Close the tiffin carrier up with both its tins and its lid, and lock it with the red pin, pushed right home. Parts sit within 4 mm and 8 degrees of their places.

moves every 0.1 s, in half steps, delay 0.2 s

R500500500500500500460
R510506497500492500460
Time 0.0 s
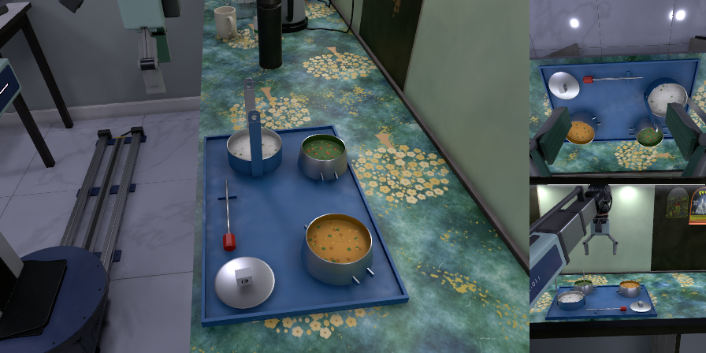C541 R459569386500600500490500600096e437521393

R525516493498482499460
R546532486498466499460
R567546479496452499460
R581556475496442499500
R589560471496436499500
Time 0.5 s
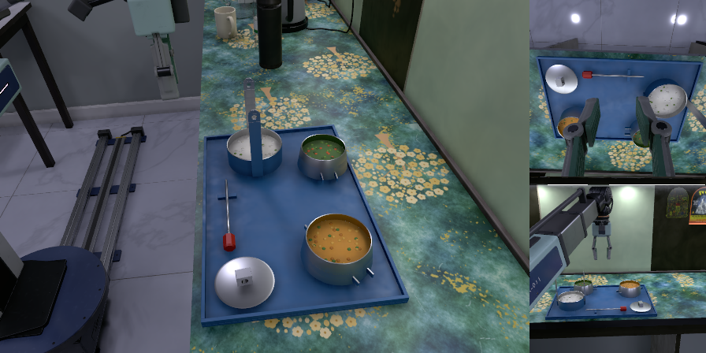C541 R463572385500600499479501598036e440522392

R591562472496434499500
R591562472496432499500
R591562472497432497500
R591562472497432497500
R594562471498432495500
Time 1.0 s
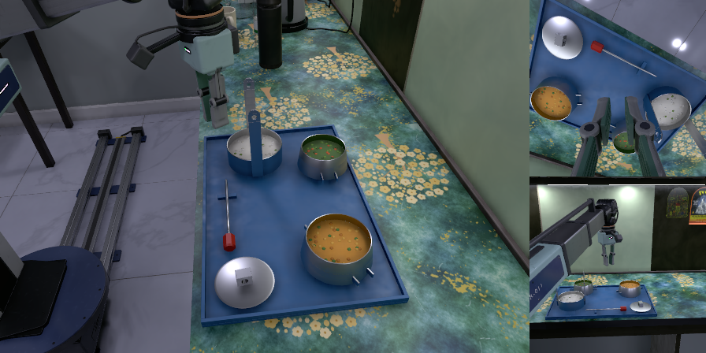C541 R481584379502600497439503580016e455532388

R594562471496432494500
R594562471498432495500
R591562472498434495500
R591562472498434495500
R593562473498432495500
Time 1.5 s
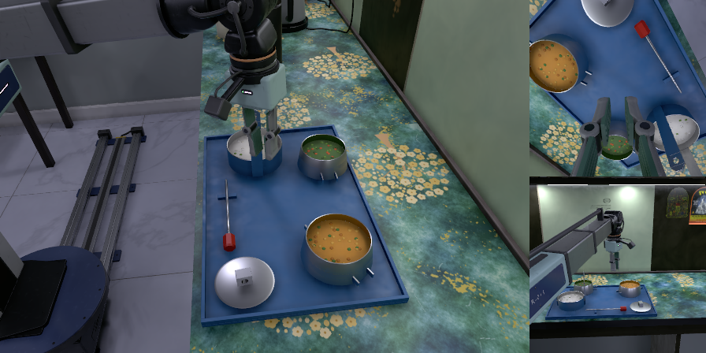C541 R499596374506600497410506544016e471542383

R593562473498432495500
R593562473500432496500
R593562473500432494500
R593562473500432494500
R590562474502434494500
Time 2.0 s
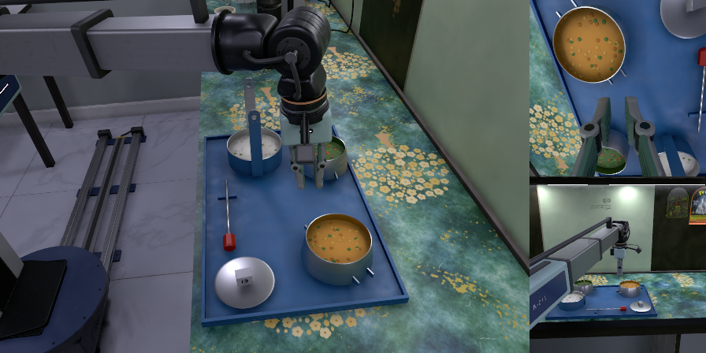C541 R517608368509600500400509499016e487553376

R586560474501436496500
R574552478501444496500
R559540481501456496500
R539526488501472498500
R522514494501484498500
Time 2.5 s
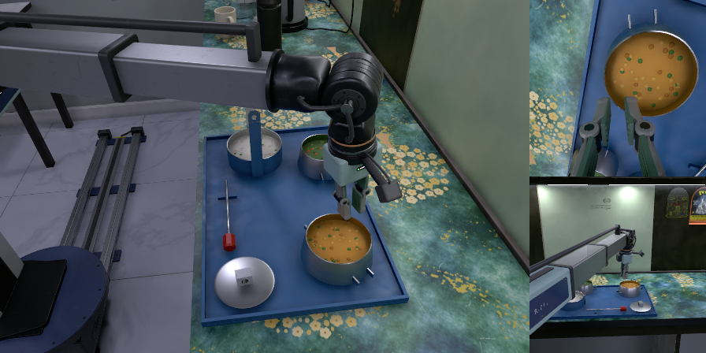C541 R534620363511599506410512457016e504563368

hold
hold
hold
R500502500
R502512501
R504526501
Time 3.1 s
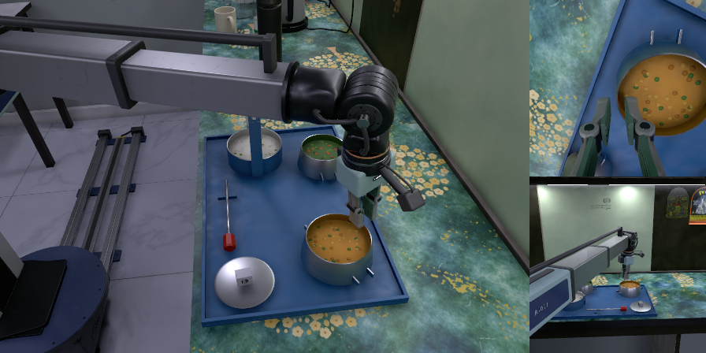C541 R538623362511599507415513449016e508567366

R504536501
R504536501
R503526503
hold
hold
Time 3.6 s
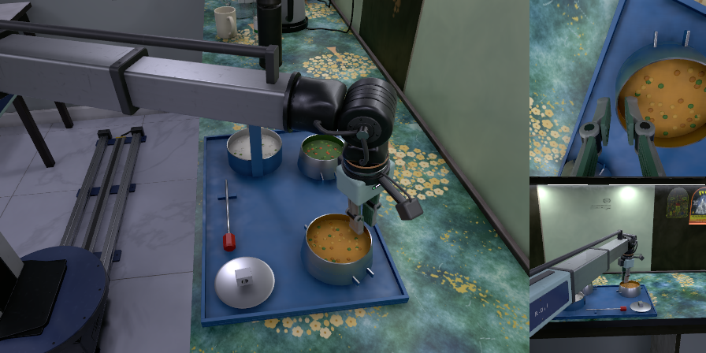C541 R539628362511599507415513449016e509571366

hold
hold
R500500500500500500484
hold
hold
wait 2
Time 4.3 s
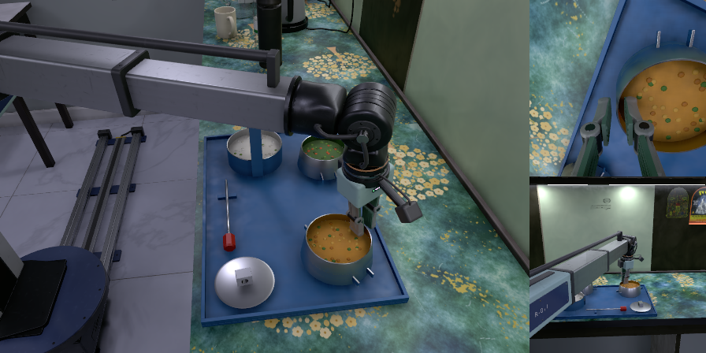C541 R539629363511599507415513449008e509572366

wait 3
R497478503
R494454509500504500500
R484422528500508500500
R474400548497512501500
R466390564497514501500
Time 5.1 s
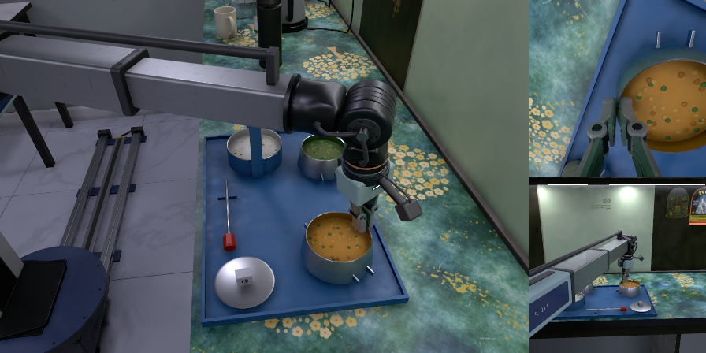C541 R539627363511599507415514449004e509570367

R462384573499516502500
R459386576500516500500
R458388578500518500500
R456390582500518500500
R454396587499518502500
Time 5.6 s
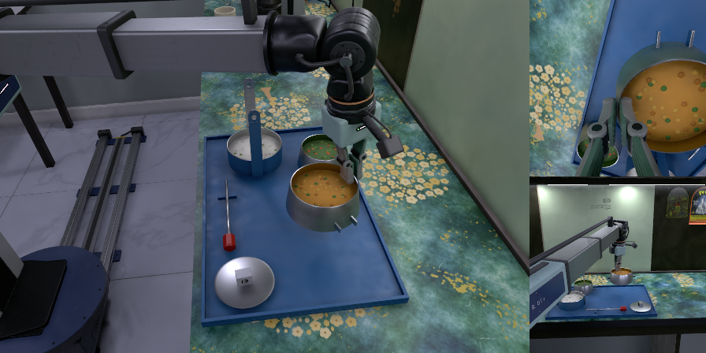C541 R533606374512599506411513457004e502552378

R449408594501518503500
R446418601499520502500
R441434610500520500500
R438450615500520500500
R434468620500520500500
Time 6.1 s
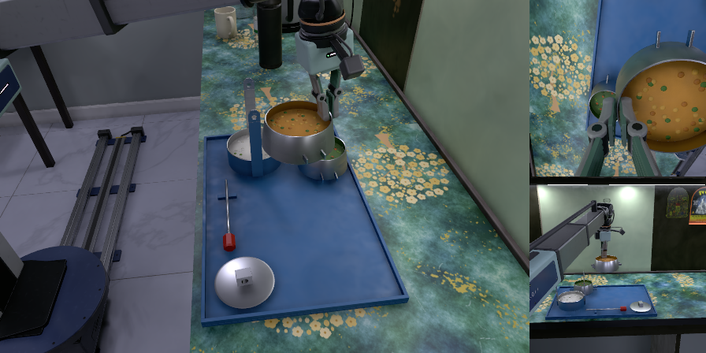C541 R524587392512599504406513469004e492535395

R433484622501520503500
R437498619501518503500
R440508612502516501500
R451512590500514500500
R462512567500510500500
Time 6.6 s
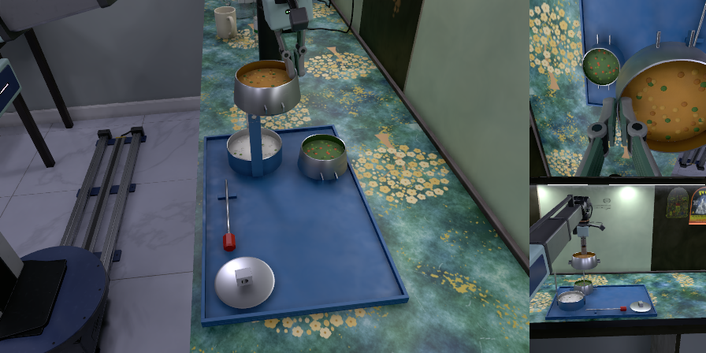C541 R511580416513599502402513482004e480530416

R479506541
hold
R497500507
hold
hold
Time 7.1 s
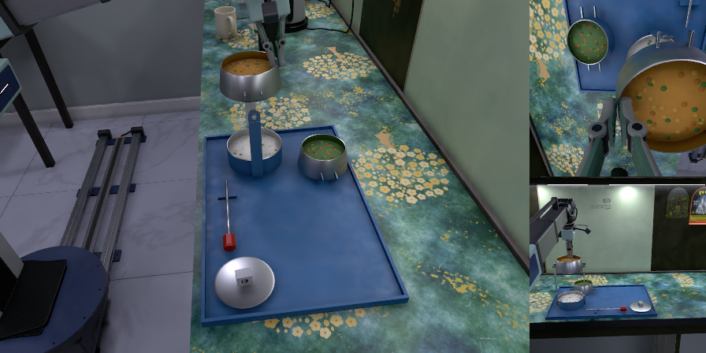C541 R504582429514599501402514489004e472532428

hold
R500510500499500502500
R500524500499500504500
R500538500
R500546500
R498550499
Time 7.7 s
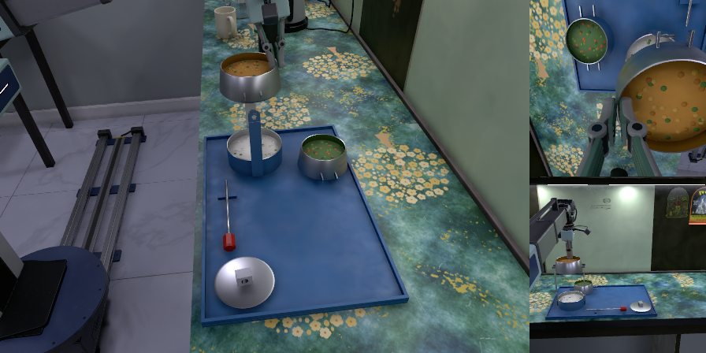C541 R504584429513599501402513489004e472533428

R498554499
R498564499
R500574500
R500582500
R500584500
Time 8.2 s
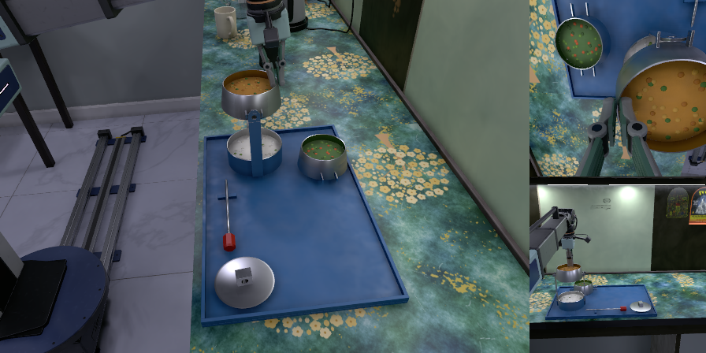C541 R504594429512599501401512489004e472542429

R498582499
R497578501
R500562500
R499546502
R500532500
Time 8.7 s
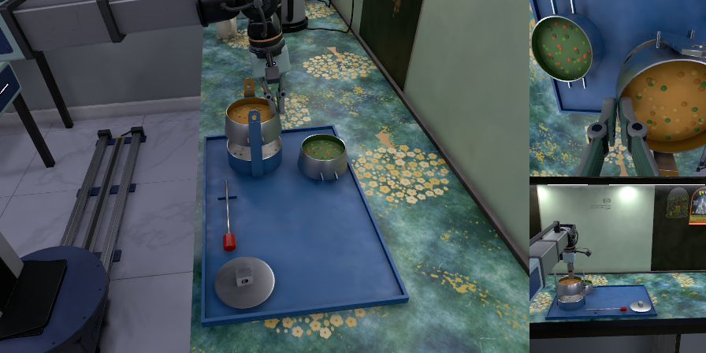C541 R504611429512599501401513489004e472556429

R498524499
R498514499
hold
R500500500
hold
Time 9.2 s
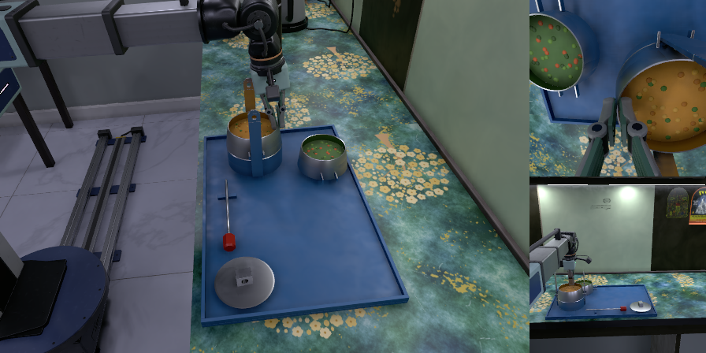C541 R504619429512599501401512489004e472563429

hold
R500502500500500500510
hold
hold
hold
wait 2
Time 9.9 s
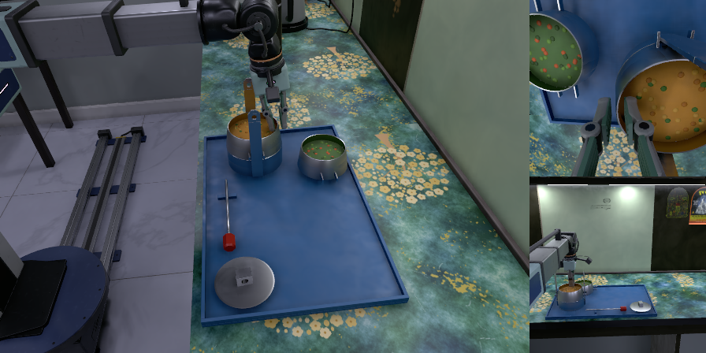C541 R504619429512599501401512489016e472563428

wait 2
R498476499
R501454496499500502500
R529446477497500512500
R558462457497502523500
R578506445497502533500
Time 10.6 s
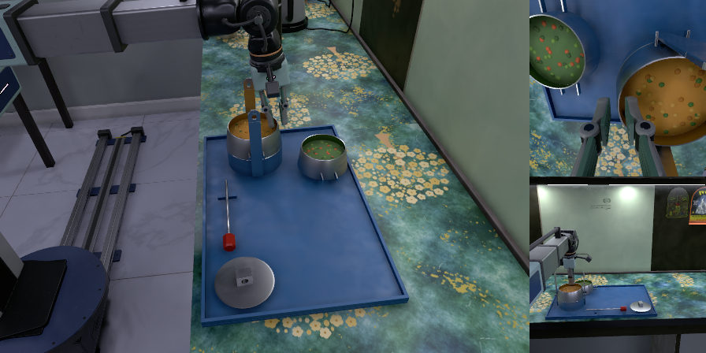C541 R504615429512599501401512489016e472561428

R575546448498502536500
R554566462498500532500
R536564474497500524500
R519542486
hold
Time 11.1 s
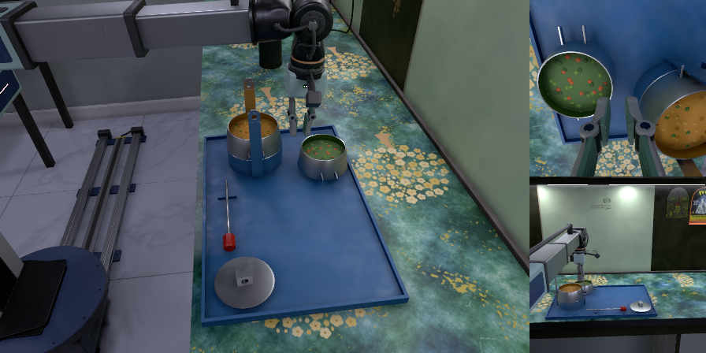C541 R517619420491600499401491490016e495562422

hold
hold
hold
R499514502
R497526501
R496536500
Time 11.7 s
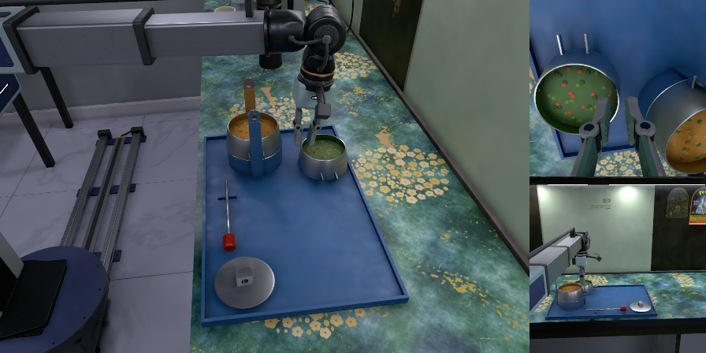C541 R518623418487599498401487490016e501567421

R496536499
R496526499
hold
hold
hold
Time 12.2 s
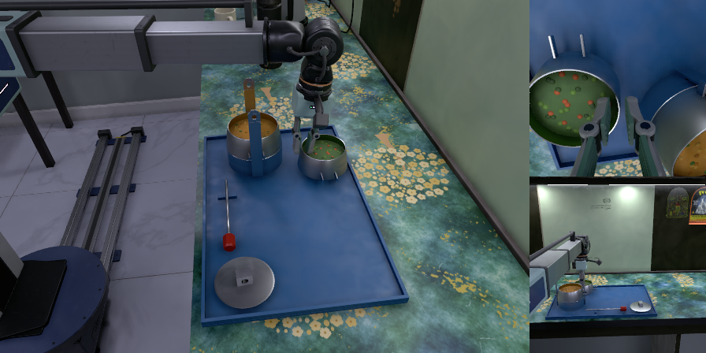C541 R517628418487599498401487490016e500572421

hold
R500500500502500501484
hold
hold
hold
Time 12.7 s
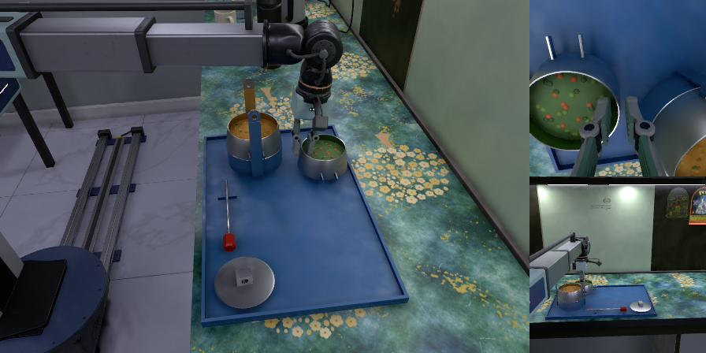C541 R517629418487599499401487490010e500572421

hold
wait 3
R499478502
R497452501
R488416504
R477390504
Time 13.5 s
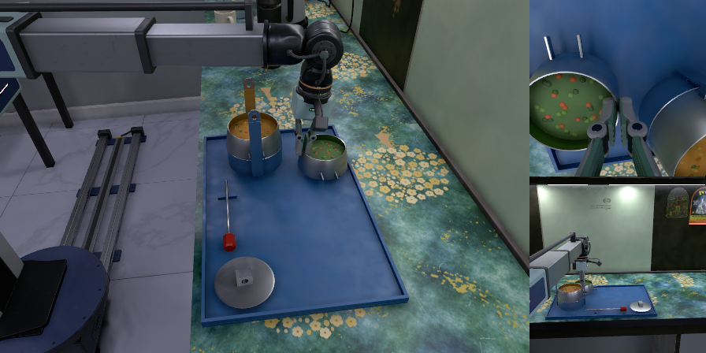C541 R517629418487599499401487490004e500572420

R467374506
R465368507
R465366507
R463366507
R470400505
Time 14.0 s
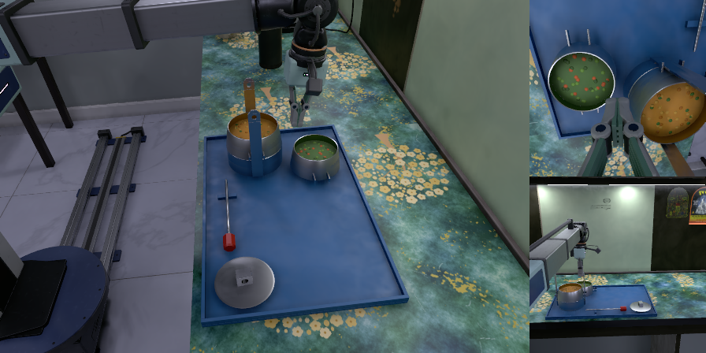C541 R513608419487599499401487490000e496554421

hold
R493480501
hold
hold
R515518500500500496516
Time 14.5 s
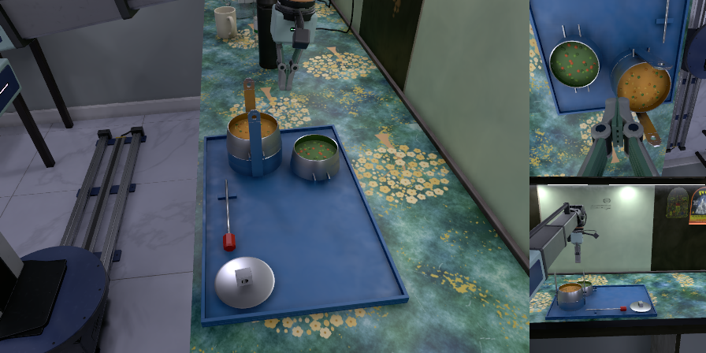C541 R508590420487599499401487490000e491538422

R532538500501500492500
R556566501502500486500
R573586501502500479500
R584600501503500476500
R588606501503500476500
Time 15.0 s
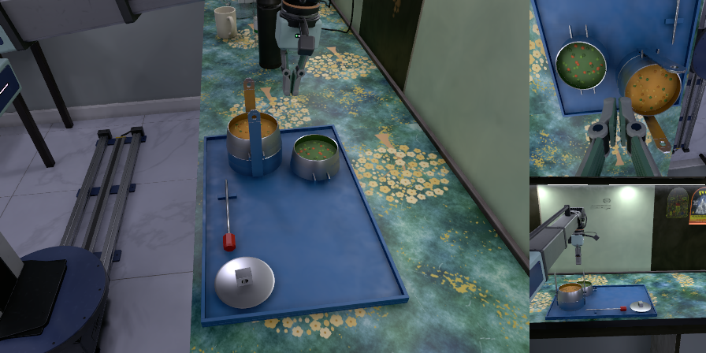C541 R512595420490600499401490490011e493542422

R590608502503500476500
R585604502502500475500
R570594502502500479500
R549582502502500486500
R530566501501500492500
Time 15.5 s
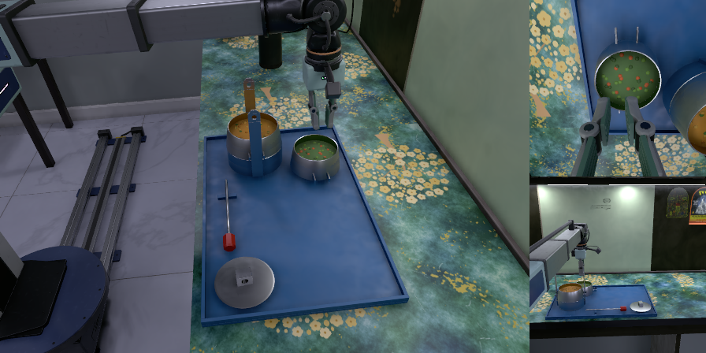C541 R529615420506600501401506489016e501560421

R517552500
R508532501
hold
hold
hold
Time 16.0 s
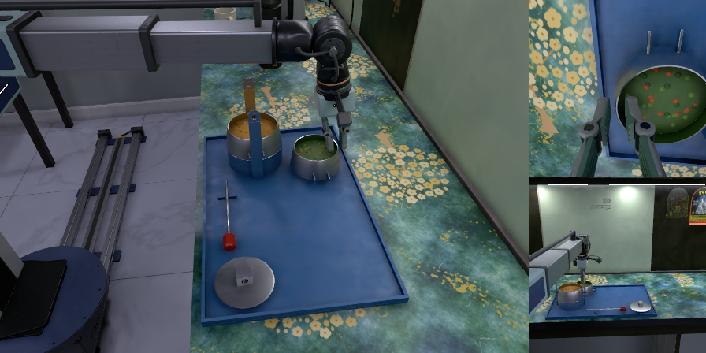C541 R536628421513599502401513490016e504572421

hold
R500500500500500500484
hold
hold
hold
hold
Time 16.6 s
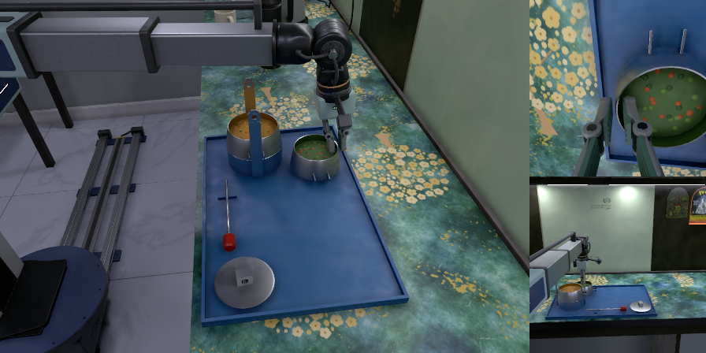C541 R536629421513599502401513490004e504572421

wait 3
R498478499
R498452499
R496416500
R493390501
R490374503
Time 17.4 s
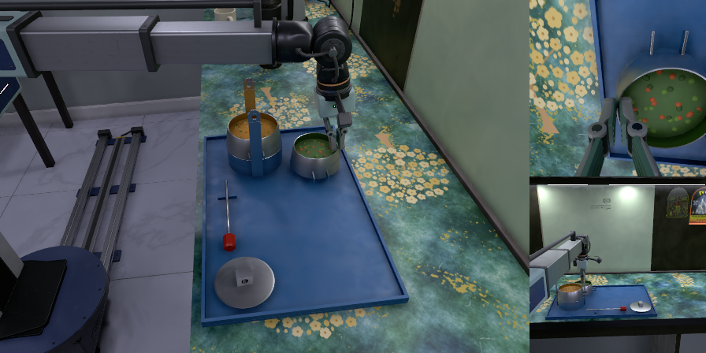C541 R536627421513599502401513489004e504570421

R488366502
R483364504500498500500
R476366505
R457374511
R433388516500498500500
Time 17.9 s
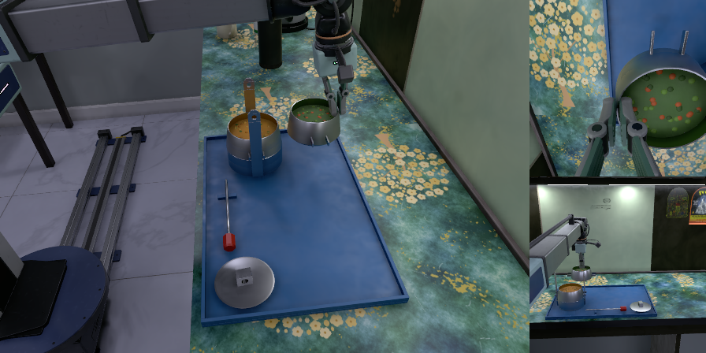C541 R534603421513599502401513489004e502549421

R407416521
R388444526
R381474527
R386492527
R405504522499498502500
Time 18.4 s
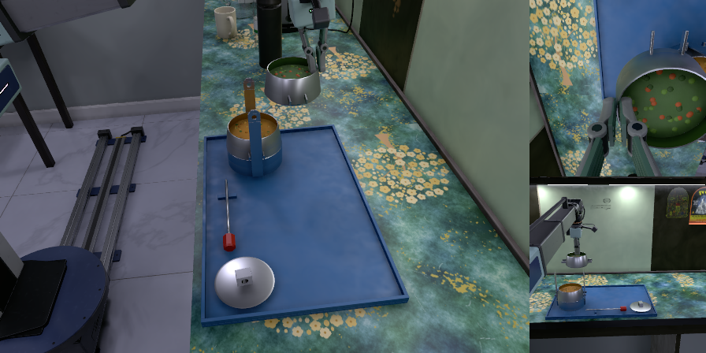C541 R521583424514599502402514488004e489532424

R429506516
R457504511
hold
hold
hold
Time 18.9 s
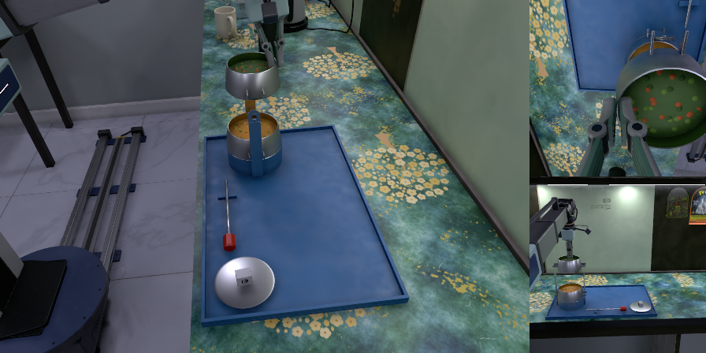C541 R503583429513599502402514487004e471532428

hold
R500512500
R502526501
R502540501
R500548500
R498554499
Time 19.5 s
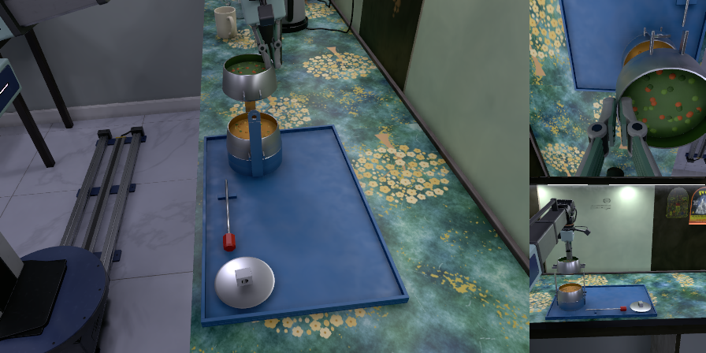C541 R502584429513599502402513487004e470533428

R498560499
R501568498
R500574500
R500566500
R500552500
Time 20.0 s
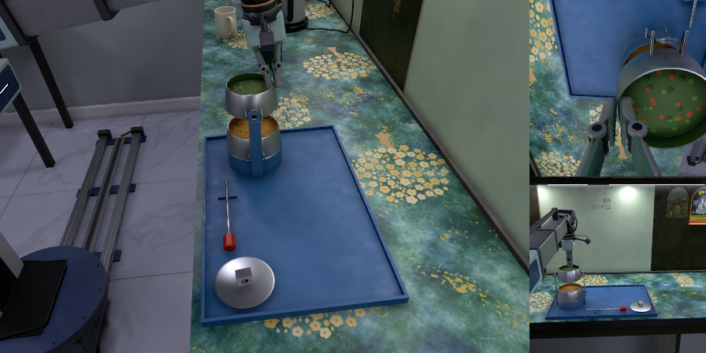C541 R502595429513599502402513487004e470543428

R500536500
R500526500
R500516500
hold
hold
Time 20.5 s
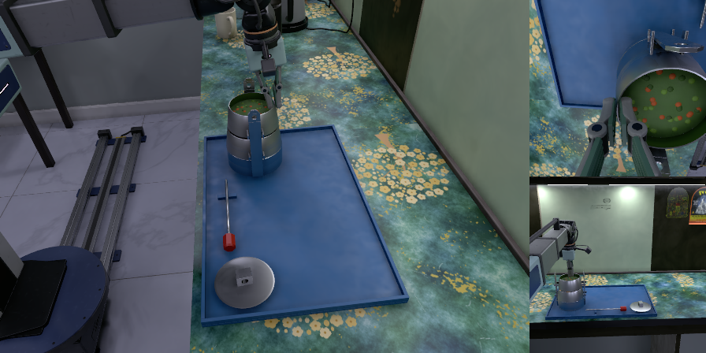C541 R502606429513599502402513487004e470552428

hold
R500502500498502499510
hold
hold
hold
hold
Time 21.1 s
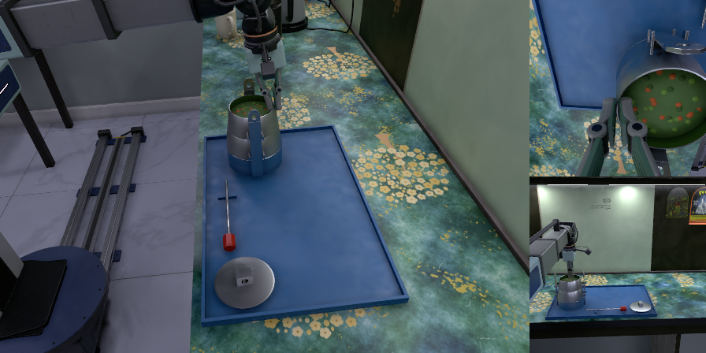C541 R502607429514599502402514488008e470553428

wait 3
R496476499500500500526
R493454491
R487428467501498503500
R485416440500498504500
R484418412500496504500
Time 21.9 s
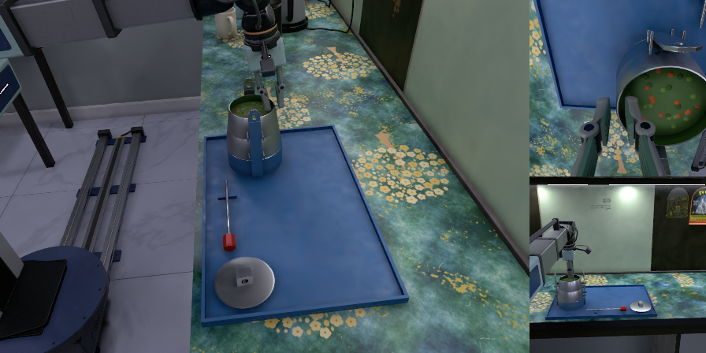C541 R502604429514599501402514488018e470551428

R483432394500496506500
R479466381
R479502375500496506500
R479536375498496506500
R480558378498496506500
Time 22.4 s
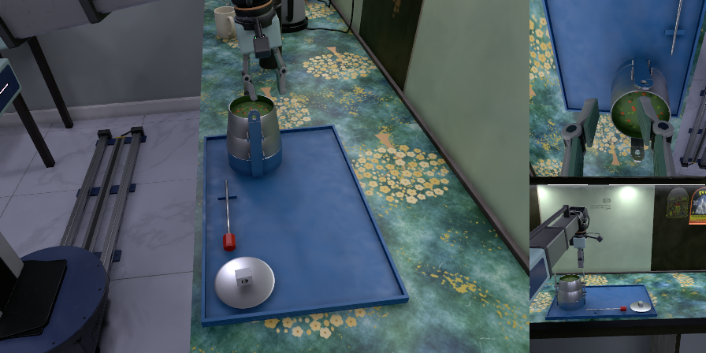C541 R499590412511599502402511486042e469538414

R481570380498496506500
R481574382
R481574382498498506500
R481574382498498506500
R481574382498496506500
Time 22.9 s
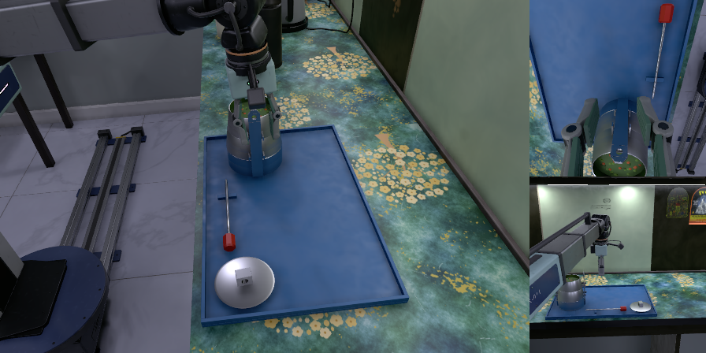C541 R495600388507600501402507483042e467547393

R481574382
R481574382499496504500
R481572382498496506500
R481570387
R483566394498498506500
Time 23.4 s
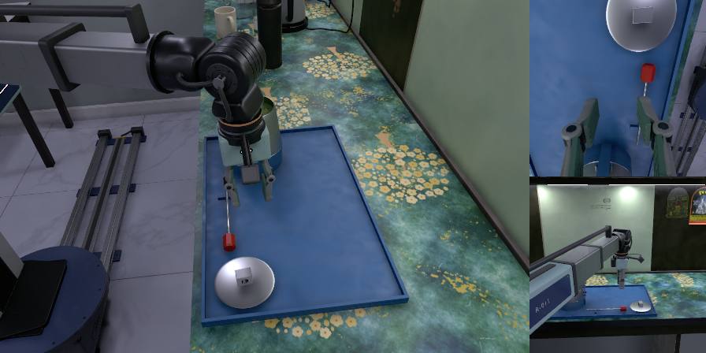C541 R491615365504600501402504481042e466560373

R485554414499498504500
R489540435
R493524463
hold
hold
